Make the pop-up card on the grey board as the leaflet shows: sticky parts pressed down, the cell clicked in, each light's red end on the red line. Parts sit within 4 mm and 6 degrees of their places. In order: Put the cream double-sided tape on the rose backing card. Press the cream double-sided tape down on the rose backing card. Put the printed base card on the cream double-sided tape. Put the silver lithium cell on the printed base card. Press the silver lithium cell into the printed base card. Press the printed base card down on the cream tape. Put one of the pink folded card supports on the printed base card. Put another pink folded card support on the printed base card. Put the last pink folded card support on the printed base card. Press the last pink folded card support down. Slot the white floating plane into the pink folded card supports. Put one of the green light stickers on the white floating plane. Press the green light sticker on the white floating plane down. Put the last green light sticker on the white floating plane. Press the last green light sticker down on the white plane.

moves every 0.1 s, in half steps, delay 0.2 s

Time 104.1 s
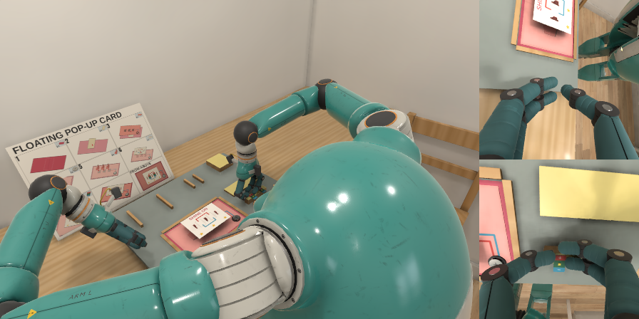C534 R502664442500600500562500579007t500487628i512507630m488514630e567594478 L433648380561578511565458436004t500511646i512490646m488490646e418607302

hold
R500496500
hold
hold
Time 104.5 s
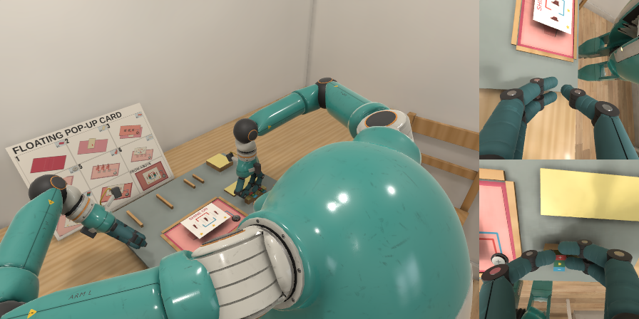C534 R502663442500600500562500579006t500487629i512507630m488514631e567593478 L433648380561578511565459436004t500511646i512490646m488490646e418607302

R495480496
R483462490503502500500e477474498
R454470471510502497500
R429488451514500495500
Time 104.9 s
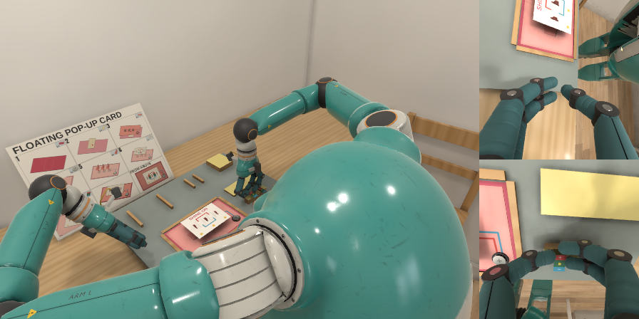C534 R502661442500600500562500579006t500487629i512507630m488514631e567593478 L433648380561578511565458436004t500511646i512490646m488490646e418607302

R413496439516500495500
R411498438518500496500
R414500438518500496500
R419500441517500498500
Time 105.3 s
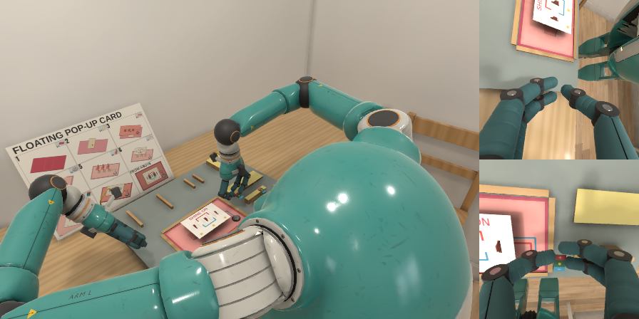C534 R488657433503600508562492578006t500487629i512507630m488514631e547591472 L433648380561579511565458436004t500511646i512490646m488490646e417607302

R437504455512500497500
R457508470508500499500
R481506486
R495502496502500501500
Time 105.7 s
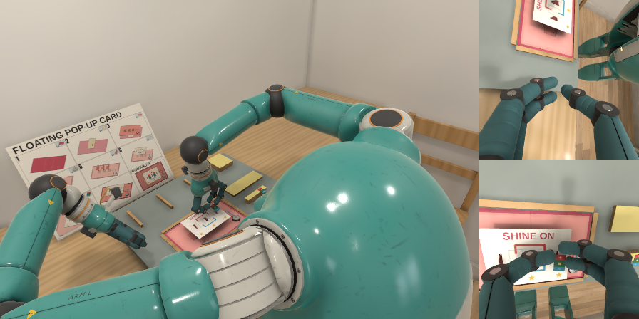C534 R473657422506598519562481576006t500487629i512507630m488514631e525591457 L433648380561579511565458436004t500511646i512490646m488490646e417607302

hold
hold
R502506497495500496500t500503499i500499500m500497499
R502514494493500492500t500505498i500497499m500496498
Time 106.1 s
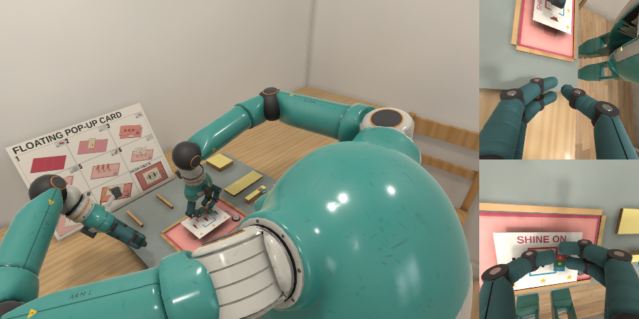C534 R469658419507597522562479575006t500487629i512507630m488514631e522591455 L433648380561578511565458436004t500511646i512490646m488490646e418607302

R502516494495500494500t500506497i500496498m500494497
R501514498
R500508500t500506497i500497499m500492497
Rt500504498i500499500m500494498
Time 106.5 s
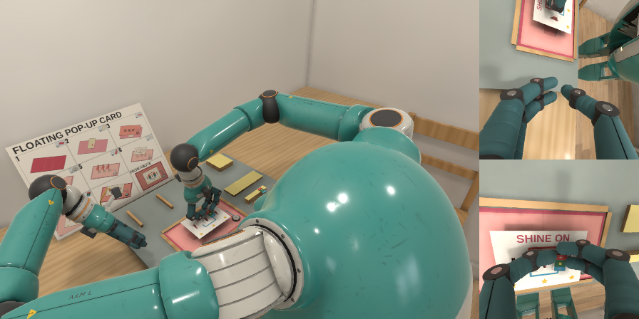C534 R470660418511598518561479576004t500488629i512504629m488515631e522593454 L433648380561578511565458436004t500511646i512490646m488490646e418607302

Rt500501499i500501500m500498499
Rt500499500i500502500m500500499
Rt500497500i500504500m500502499
Rt500496500i500505501m500504500
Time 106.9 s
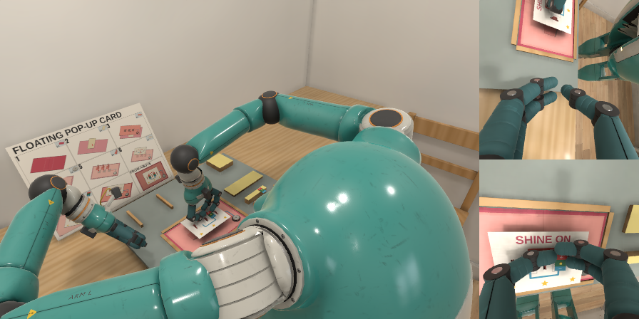C534 R470661418511598518561479576003t500489629i512503628m488515632e522594454 L433648380561578511565458436004t500511646i512490646m488490646e418607302

Ri500508501m500503500
Ri500508502m500499500
hold
Ri500504501
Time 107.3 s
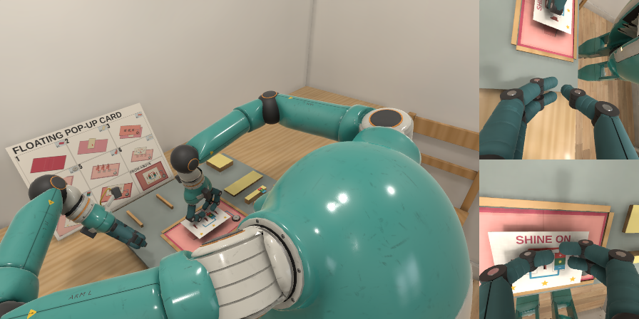C534 R470661418511598518561479576012t500485629i512509629m488518631e522594454 L433648380561578511565458436004t500511646i512490646m488490646e418607302

Ri500502501m500498500
hold
hold
R500486500 L518502519t500495500i500505500m500504500
R506472502t500498501i500502500m500501500 L541504539
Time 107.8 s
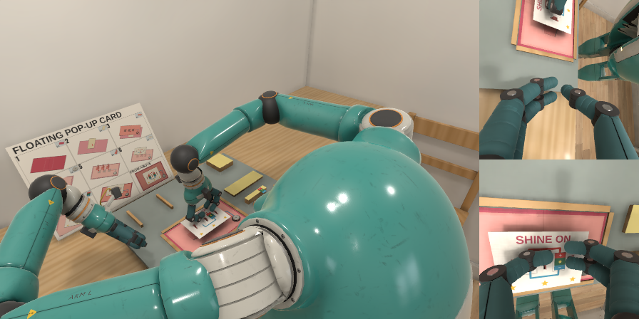C534 R470661418511598518561479576013t500484629i512514630m488515631e522594454 L433648380561578511565458436004t500511646i512490646m488490646e418607302

R527472520496500502500 L557504553t500495500m500505500
R551484539492500504500 L564506558t500498499i500501499m500501499
R569494552489500504500t500499500 L569506562t500495498i500504499m500503499
R577498558489500504500 L567506563500500500500t500491496i500506498m500506498
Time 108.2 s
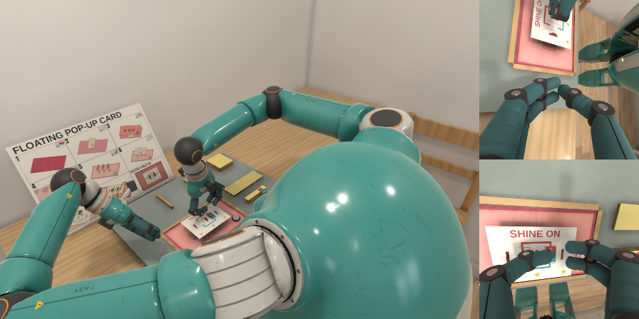C534 R472657420510598517561480576015t500483630i512516631m488516631e524591457 L440649387561578511565458436000t500507646i512494647m488493646e417610308

R578500559489500504500 L566504562t500489495i500508497m500508497
R578500559489500504500 L567506561t500493497i500505498m500505498e509508564
R578500559489500504500 L567506561t500499500i500501500m500501500
R578500559489500504500 L564506561
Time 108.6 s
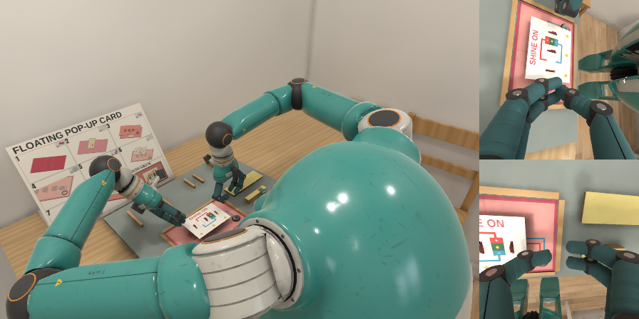C534 R490656433505599509562490578017t500482630i512516631m488516631e544591471 L457650402561578510564458436000t500503644i512496646m488496646e419614321

R575504557490500503500 L557512553
R567508551490500503500 L546516542i500502499
R545518534493500502500 L533516532
R522526517 L522516524
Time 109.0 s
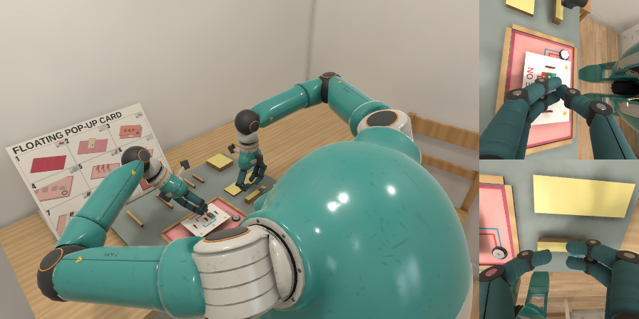C534 R506656446501600502562498578017t500482630i512516631m488516631e569589478 L470653414561578510564458436000t500504645i512495647m488495646e422616334

R508520506 L510510513
R502508501
hold
L500500500
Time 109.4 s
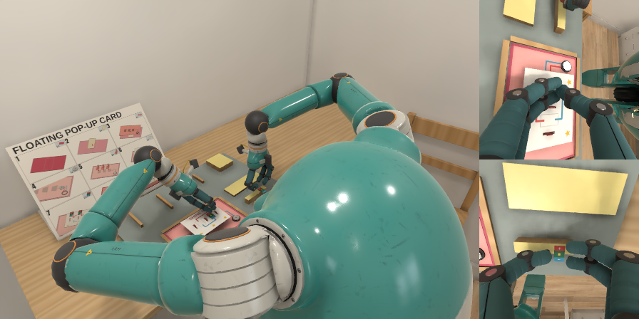C534 R510660450500600500562500578017t500482630i512516631m488516631e579590479 L475655419561578510564458436000t500504645i512495646m488495646e424618340

hold
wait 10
R495508504 L500508503
R492518507e493502500 L502518504499502502500
R495522506 L502522504
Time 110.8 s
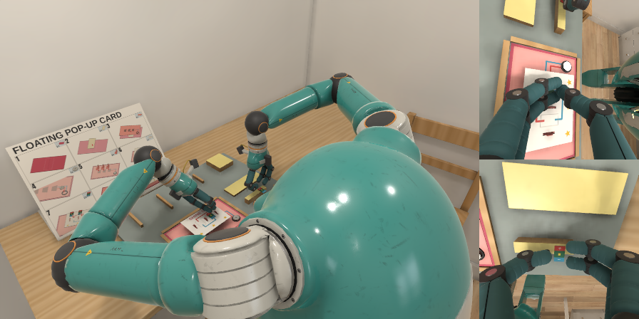C534 R510660449500600500562500578017t500482630i512516631m488516631e578590479 L475655419561578510565458436000t500504645i512495646m488495646e424618340

R498516503 L500516503
R501510498
R501504498 L501506498
R503502500498500499500
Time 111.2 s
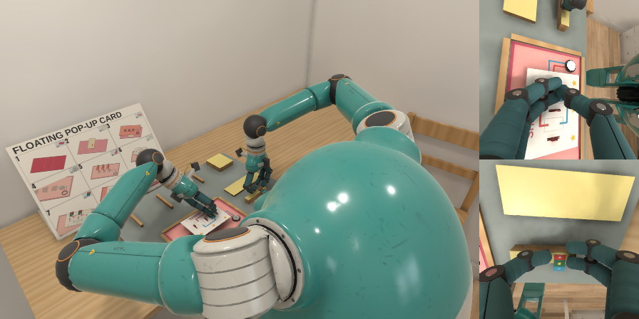C534 R509664451500600500562500578017t500482630i512516631m488516631e577592479 L475659420561579510564458436000t500504645i512495646m488496646e425619341

Rt500504501i500496500m500495500
R500502500t500505501i500495500
Rm500495499
Rt500504500i500495500m500500499
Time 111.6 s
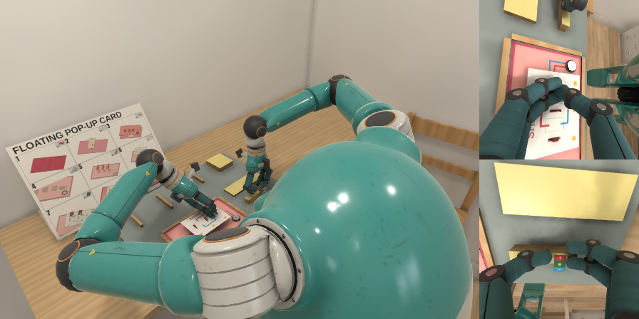C534 R509664450500600499562500578016t500483629i512516631m488515631e577592479 L475659420561579510564459436000t500505645i512496646m488497645e425619341

Rt500503500i500495500m500500499
Rt500498500i500495500
Ri500495500
Rt500499500i500500499
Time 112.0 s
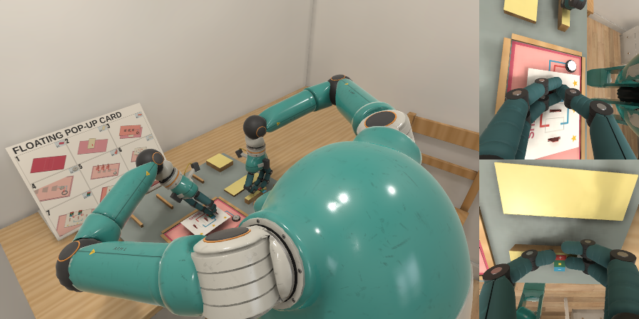C534 R509664450500600499562500578008t500488629i512510631m488515631e577592479 L475659420561579510564459436000t500505645i512496646m488497645e425619341

R500500500t500501500i500500499m500498499
R500492500
R500486500t500502500
R499488502 Lt500498499
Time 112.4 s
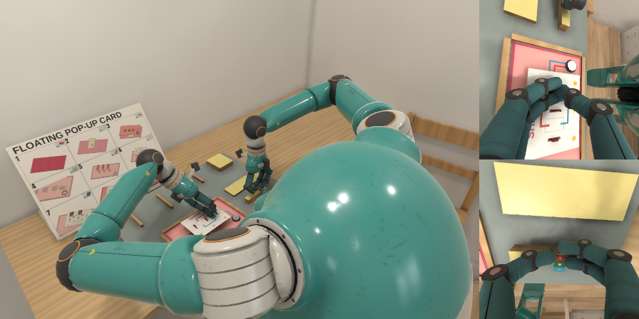C534 R509664450500600499562500578007t500487629i512507630m488514631e577592479 L475659420561579510564459436000t500505645i512496646m488497645e425619341

hold
hold
hold
hold
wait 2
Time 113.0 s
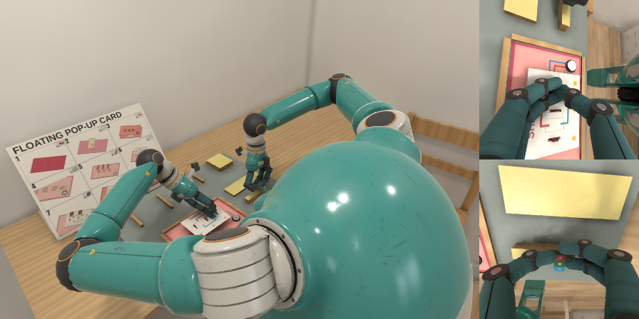C534 R509662450500600500562500578006t500487629i512507630m488515631e577591479 L475659420561579510564459436000t500505645i512496646m488497645e425619341

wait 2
R495480496 L501488496
R486464489503500500500 L493472490
R460470470506500499500 L472468471
R436488449510502497500 L447480450
R421496438511502496500 L434488438
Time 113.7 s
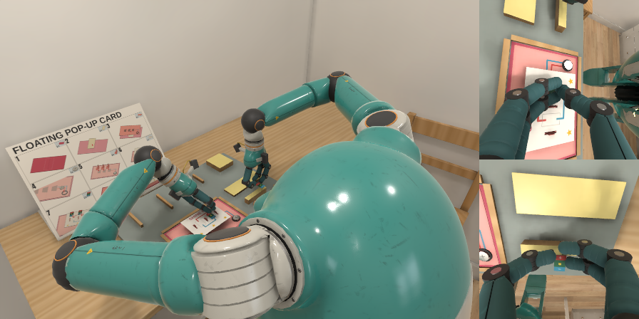C534 R507657449500600501562499578006t500487629i512507630m488515631e576589479 L474655418561579510564459436000t500505645i512496646m488496646e425618340

R418498436512500497500 L431490435
R420500437511500498500 L433490437
R420502437511500498500e389498448 L433492437
R418502436511500498500 L431492435
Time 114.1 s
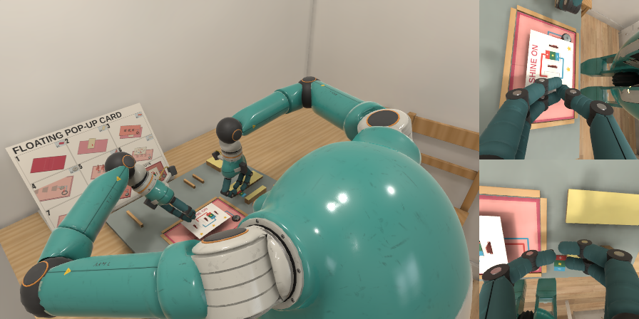C534 R491657435503600508563491578006t500487629i512507630m488515631e553591474 L459652405561579510564459436000t500505645i512496646m488496646e420615327

R418500436511500498500 L431490435
R420500437511500498500 L431490435498500499500
R427500440510500497500 L436492439
R443504452508500499500 L444494448
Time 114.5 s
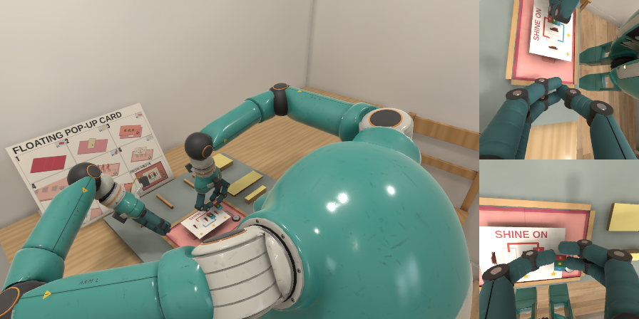C534 R473657421506599516563484576006t500487629i512507630m488515631e530591462 L444650391561579510564459436000t500505645i512496646m488496646e418611313

R461506468506500499500 L456494459
R481506486 L475496476
hold
hold
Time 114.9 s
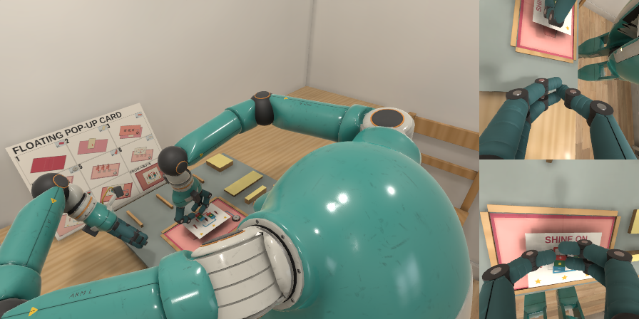C534 R462658412508597521562478575006t500487629i512507630m488515631e516591448 L433648380561579510564458436000t500505645i512496646m488496646e417608303

R500500500
hold
hold
hold
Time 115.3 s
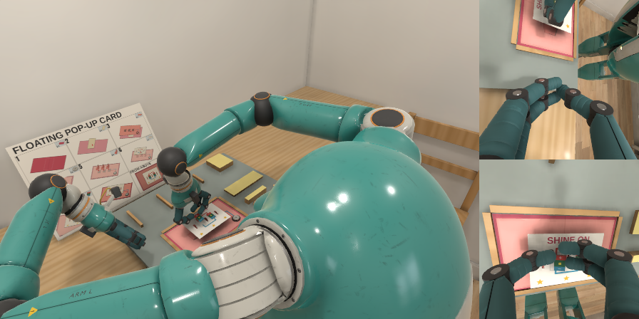C534 R462658412508597521562479575006t500487629i512507630m488515631e515592447 L433648380561579510564458436000t500505645i512496646m488496646e417607303

hold
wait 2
R501506496505498506500
R504510491507498510500t500504497i500498499m500497499
R503512492507498508500t500506496i500496499m500495499
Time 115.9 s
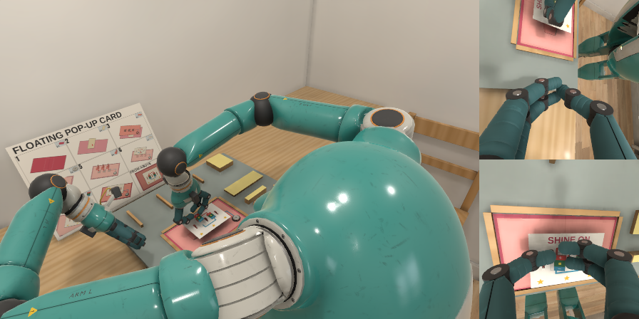C534 R462658412507597521562479575006t500487629i512507630m488515631e515592447 L433648380561579509564458436000t500505645i512496646m488496646e417607303

R501512496t500507496i500496498
R501510498m500493497
Rt500504498m500494497
Rt500500499i500501500m500497498
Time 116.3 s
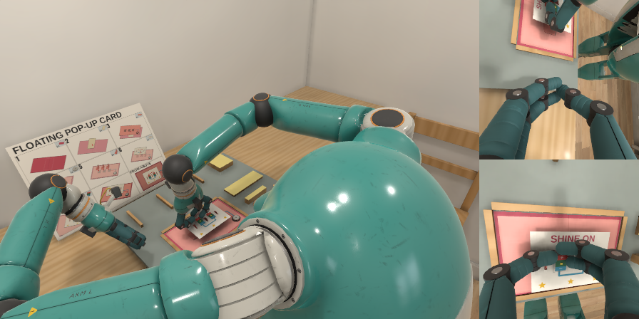C534 R462660411503597525563479575003t500490628i512504629m488516633e515592446 L433648380561579509564458436000t500505645i512496646m488496646e417607303

Rt500498500i500502501m500500499
Rt500496501i500504501m500502499
Rt500495501i500505501m500504500
Ri500509501m500502500
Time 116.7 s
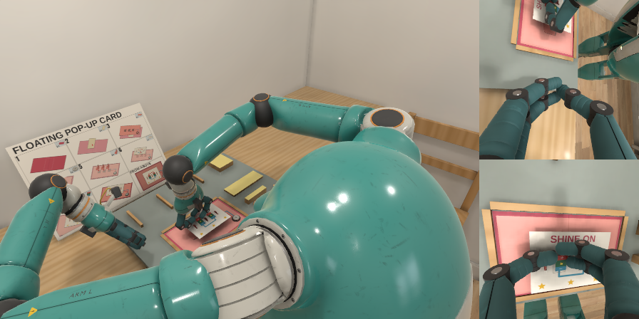C534 R463661411503597525563479575004t500489628i512504628m488516632e515592447 L433648380561579509564458436000t500505645i512496646m488496646e417607303

Ri500508501m500498499
Rt500499501i500506501
Rt500499501i500503501m500497499
Rm500498499
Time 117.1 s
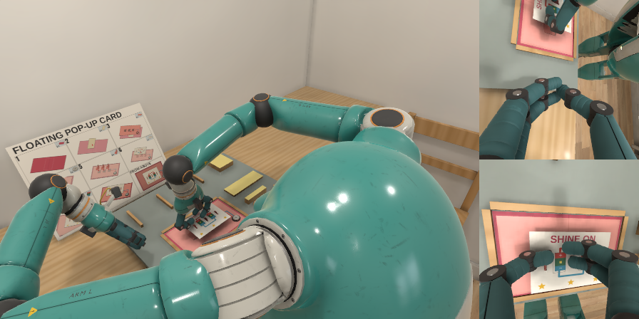C534 R463661411503597525563479575013t500485628i512513630m488518632e515592447 L433648380561579509564458436000t500505645i512496646m488496646e417607303

hold
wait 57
R508484509498500503500t500492500i500508500m500507500 L518502519
R523468520495500506500t500487500i500514500m500513500 L539504537
R545462539493500512500 L556506552
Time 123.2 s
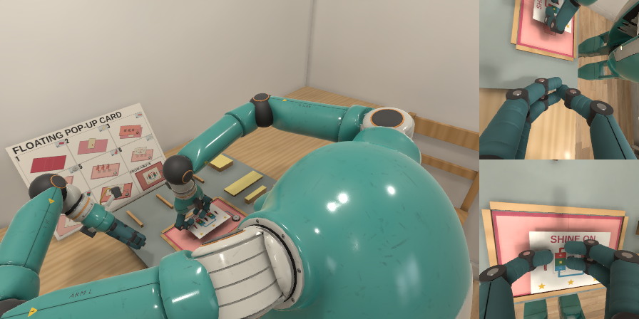C534 R463660411502597525562479575014t500484629i512514630m488515631e515592447 L433648380561579510564458436000t500505645i512496646m488496646e417607303

R565464554492500517500 L565508559e499512547
R576466562493500520500 L569508562
R576466565493498520500t500494502i500508504m500508503 L569506562
R578468566494498518500t500491509i500515515m500515515 L567508561
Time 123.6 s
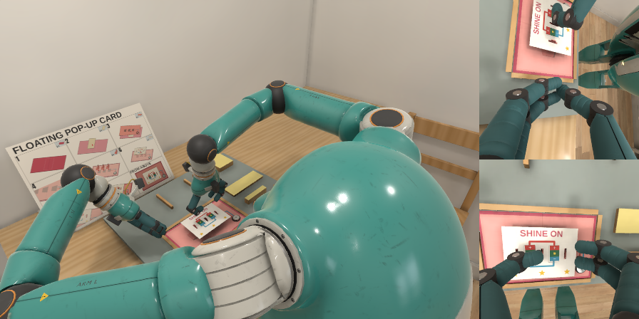C534 R473652420492597521564489576039t500472629i512527630m488527631e527588459 L446650392561579509564458436000t500505645i512496646m488496646e417610311

R579472565498498516500t500481516i500519516m500519516 L564510561
R579478565504496515500m500514511 L557512553
R578480566508494513500 L547514543
R578482566509494512500 L533516532
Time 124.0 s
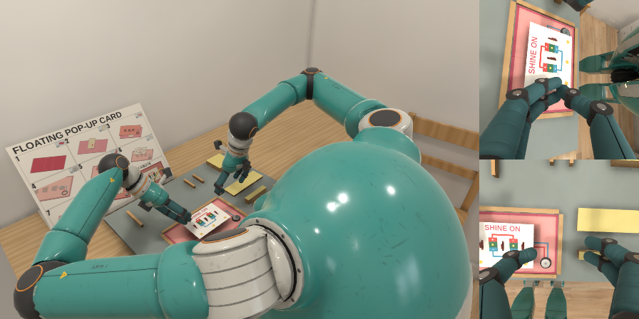C534 R490645435477596518563500577069t500458641i512545645m488545645e554584474 L460652405561579509564458436000t500505645i512496646m488496646e419614324

R573484563509494512500 L524516525
R552490544507496508500t500500499 L513510512
R528494523
R515496514502500501500
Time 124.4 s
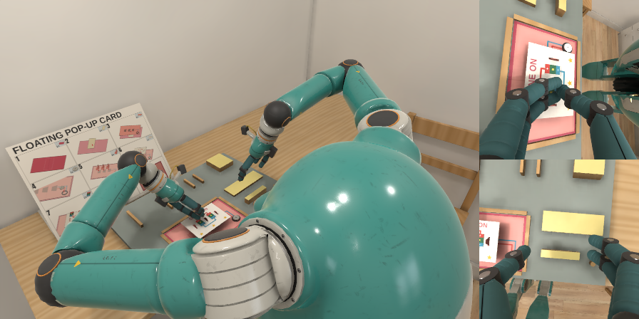C534 R506642449467591524560501580079t500451646i512548647m488548646e583580478 L467655412561579509564458436000t500505645i512496646m488496646e422617333

R513498512503500502500 L497500500
R514498511502498504500
R514498511e531504496
R513498512502500501500e528524499
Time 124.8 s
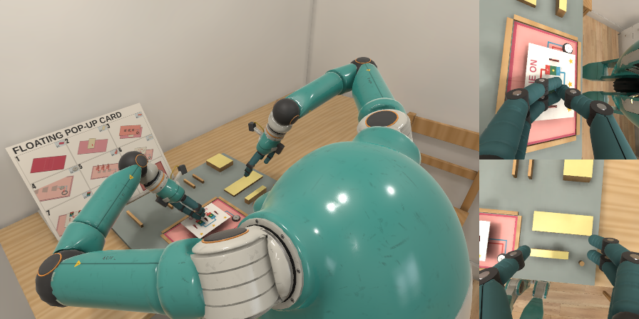C534 R509641452465590525559500580080t500451645i512548647m488548646e592579477 L467655412561579509564458436000t500505645i512496646m488496646e422617333

R512498511503498502500e528546499
R510498507503496502500e523580500
R512496511e522608494
R516498515502500501500e521632486
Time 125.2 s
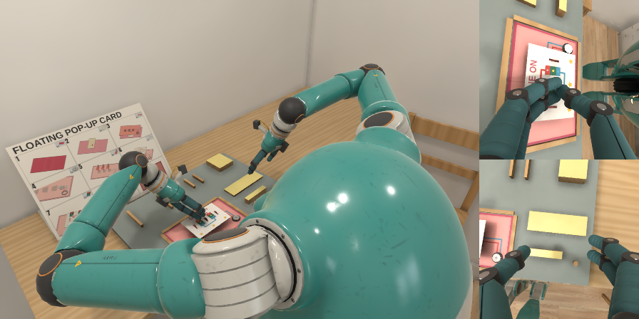C534 R512640454463589526558500582080t500451645i512548647m488548646e598583477 L467655412561579509564458436000t500505645i512496646m488496646e422617333

R518494519504500505500e510656470
R520494517e486686449
R520494520503500502500e463682432
R518496519503500502500e458634436
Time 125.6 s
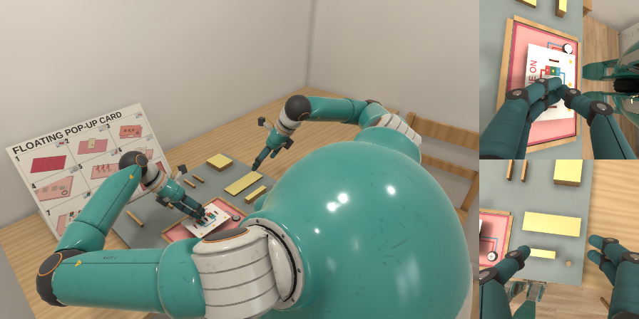C534 R516639458460588527557501582080t500451645i512548647m488548646e602611473 L467655412561579509564458436000t500505645i512496646m488496646e422617333

R511502508e474568465
hold
R497498500
hold
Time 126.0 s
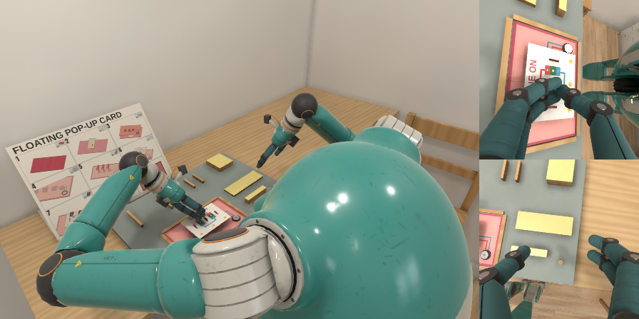C534 R520639461459587527557501582080t500451645i512548647m488548646e596639462 L467655412561579509564458436000t500505645i512496646m488496646e422617333

hold
hold
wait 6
L503510502
L505520504
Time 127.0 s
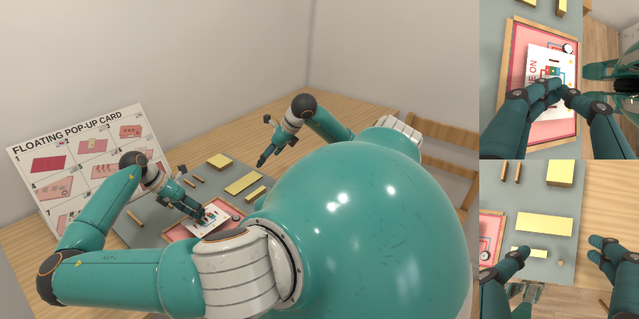C534 R519639461459587528557500582080t500451645i512548647m488548646e596639462 L467655412561579509564458436000t500505645i512496646m488496646e422617333

L503522502
L500516500
L500510500
Lt500497499
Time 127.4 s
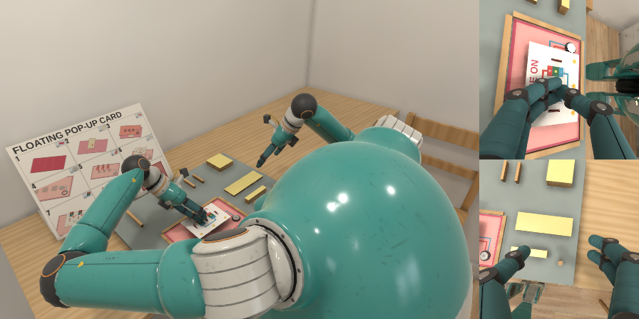C534 R519639461459587528557500582080t500451645i512548647m488548646e596639462 L468658412561579509564458436000t500505645i512496646m488496646e423619333

R500500500
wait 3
Lt500498499m500498501
L500504497
L499490494t500508501i500492501m500489503
L494474491t500528502i500473502m500475504
L472468474t500536501i500459501m500463502
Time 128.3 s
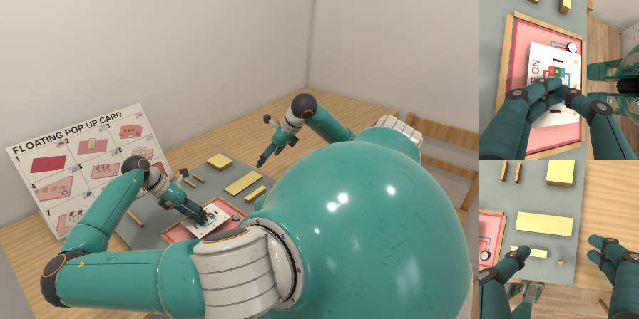C534 R519639461459587528557500582080t500451645i512548647m488548646e596639462 L468659413561579510564458436000t500505646i512496646m488498645e423619333

L448476453t500536499m500463499
L436484439t500523498i500476498m500474498
L431488435
L429490434
